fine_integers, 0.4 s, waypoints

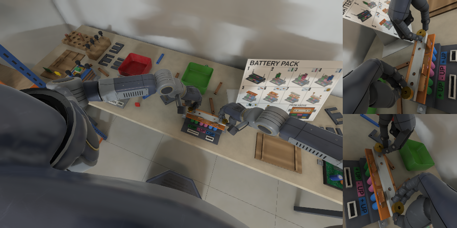R 448 -90 950, -1 0 -100, 71 71 -1, 16, tips 10 28 123, 24 57 124, 6 62 125, -10 40 63, -21 39 57. L 459 71 955, 2 -1 -100, -64 77 -2, 0, tips 7 -53 119, 24 -61 126, 6 -59 128, -10 -40 66, -21 -39 60. Base. Head 22 62. Camera 95 25 1558, 43 17 -88, 37 -93 0
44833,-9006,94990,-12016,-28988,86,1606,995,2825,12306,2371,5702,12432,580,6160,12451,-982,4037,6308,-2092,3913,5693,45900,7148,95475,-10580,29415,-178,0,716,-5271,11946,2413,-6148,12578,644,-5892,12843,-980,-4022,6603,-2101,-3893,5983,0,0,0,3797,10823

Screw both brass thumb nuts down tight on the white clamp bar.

44978,-9038,95072,-17729,-25937,35,0,1853,4978,11711,2108,4590,12106,523,4861,12004,-977,4034,5905,-2002,3913,5452,45338,7043,94801,-4448,31152,-20,0,1810,-6806,11151,2077,-4556,12012,462,-4061,11743,-980,-4022,6303,-2004,-3895,5755,-3,2,1,3810,10821
